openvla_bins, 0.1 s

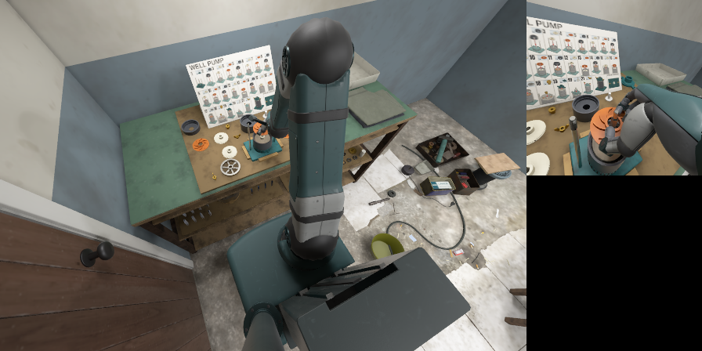R -7 -211 872, -46 23 86, 42 -80 43, 16, tips 17 24 106, 17 66 108, 6 44 67. Base. Head -24 60. Camera 797, 0 -50 -86

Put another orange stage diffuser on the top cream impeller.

128 133 137 128 128 128 35 128 128 128 128 128 128 128 128 128 128 128 128 128 128
